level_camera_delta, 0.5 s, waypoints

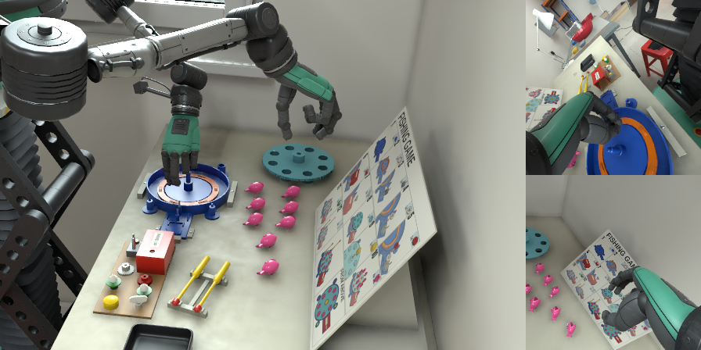R 95 485 975, 0 100 -1, 96 0 28, 40, tips 15 20 124, 24 74 125, 6 74 125, -10 40 66, -21 39 60. L -152 717 1183, 1 100 0, 9 0 100, 0, tips 14 -42 124, 23 -50 126, 6 -51 126, -10 -43 56, -22 -42 51. Base. Camera 1549, 3 51 86, 100 -5 0

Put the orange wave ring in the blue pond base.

R500500500500500500501t500501500i500500500m500500500r500500500l500500500 L536524476501478500500t501498499i500501498m499502499r500501504l500502504 B500500500
